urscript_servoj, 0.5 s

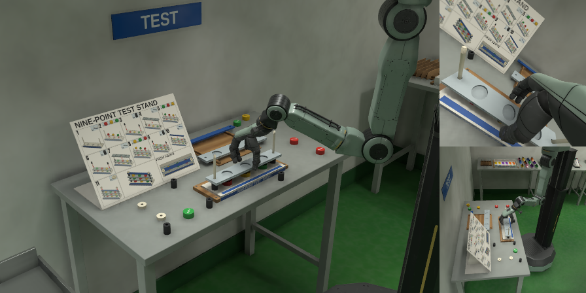R joints -15 -3 119 -21 -87 36, 521 57 73, -2 2 -100, 90 -43 -3, 68, tips 20 13 149, 31 100 150, 8 100 150, -13 49 79. Torso joints 705. Base. Camera 25 1521 863, 34 -84 -43, -93 -38 0
servoj([-0.2585, -0.0567, 2.0778, -0.3739, -1.5244, 0.6286])
rq_move(104)
set_thumb([0.020, 0.013, 0.149])
set_index([0.031, 0.100, 0.150])
set_middle([0.008, 0.100, 0.150])
set_ring([-0.013, 0.049, 0.079])
set_torso([0.705])
set_base([0.000, 0.000, 0.0000])

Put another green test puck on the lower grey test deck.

servoj([-0.3521, 0.0615, 2.1583, -0.3629, -1.6822, 0.5141])
set_middle([0.009, 0.101, 0.150])
set_base([0.000, 0.000, -0.0001])
